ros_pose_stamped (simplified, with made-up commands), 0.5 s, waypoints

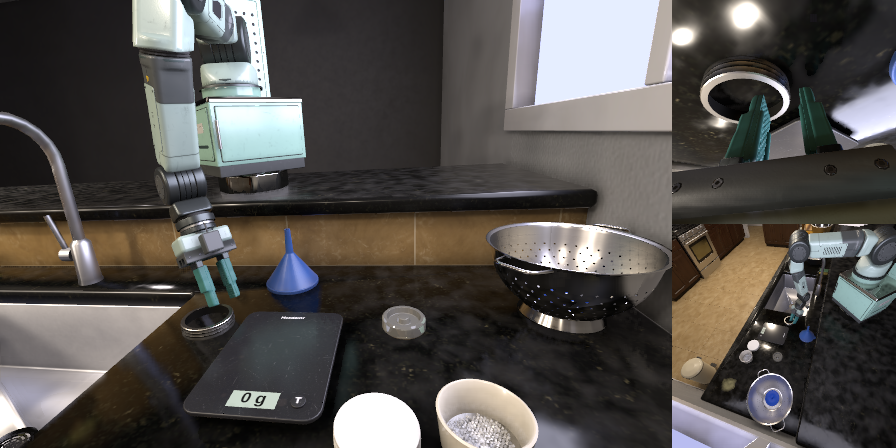R 337 -227 41, 41 7 -91, -17 98 0, 31. Camera 909 -370 315, -78 56 -27, 60 80 -6
pose: {position: {x: 0.3373, y: -0.2267, z: 0.0405}, orientation: {x: -0.084, y: 0.973, z: 0.019, w: 0.215}}
gripper: {position: 0.0308}

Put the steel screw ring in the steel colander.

pose: {position: {x: 0.3446, y: -0.2248, z: 0.0246}, orientation: {x: -0.084, y: 0.973, z: 0.018, w: 0.215}}
